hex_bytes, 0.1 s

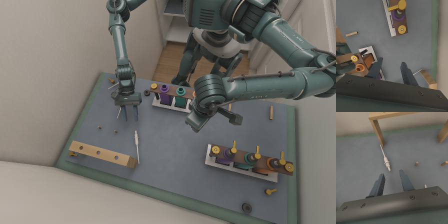R -237 699 276, -2 71 -70, -100 0 4, 40. L 63 537 188, 0 100 0, -68 0 -74, 50. Base. Camera 783, -8 91 40, 100 9 0

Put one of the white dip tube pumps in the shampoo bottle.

7F57E787588384B792A278048008048008008008C4800800800
